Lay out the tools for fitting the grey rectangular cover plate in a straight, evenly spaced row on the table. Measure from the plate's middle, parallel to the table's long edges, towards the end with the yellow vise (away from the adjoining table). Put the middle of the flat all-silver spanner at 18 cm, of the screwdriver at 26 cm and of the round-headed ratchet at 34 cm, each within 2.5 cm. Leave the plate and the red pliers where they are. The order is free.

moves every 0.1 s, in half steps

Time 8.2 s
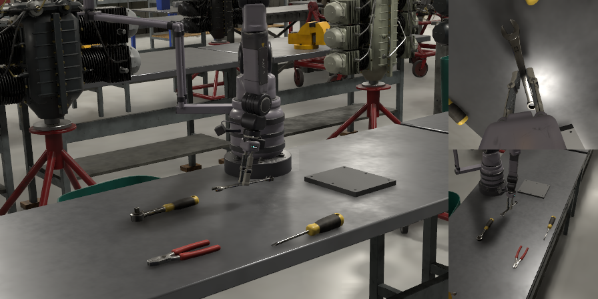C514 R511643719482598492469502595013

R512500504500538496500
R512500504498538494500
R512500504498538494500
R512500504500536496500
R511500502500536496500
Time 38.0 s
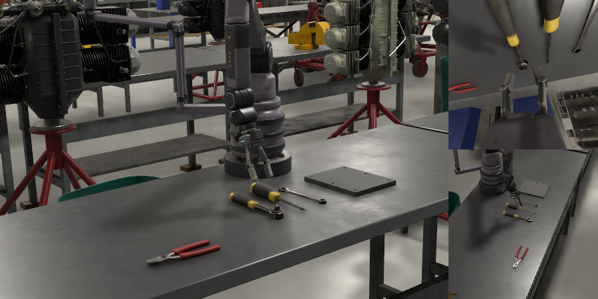C514 R521634704525591467580500560040

R502448551500500500540
R501470542500500500540
R500488523500500500539
R501496508
hold
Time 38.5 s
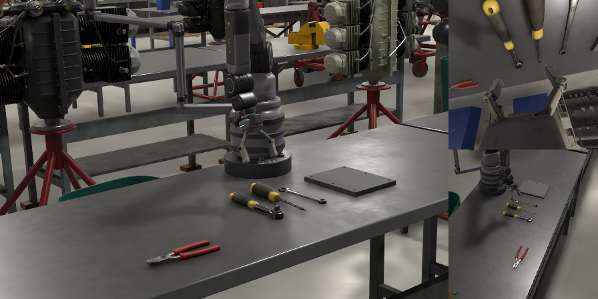C514 R521628712524591467581500559083

hold
hold
hold
hold
hold
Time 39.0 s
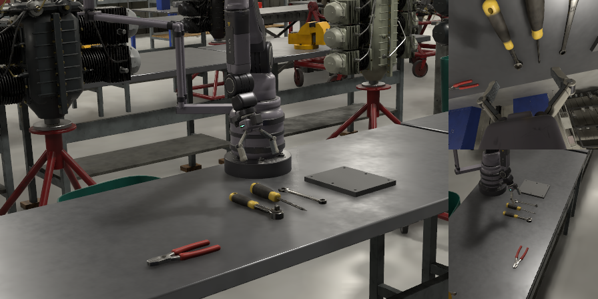C514 R521628712524591467581500559092

hold
hold
hold
hold
hold
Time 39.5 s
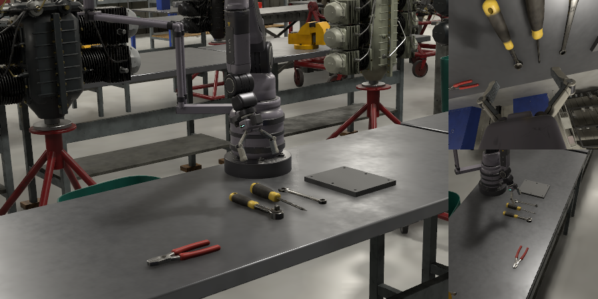C514 R521628712524591467581500559092

done
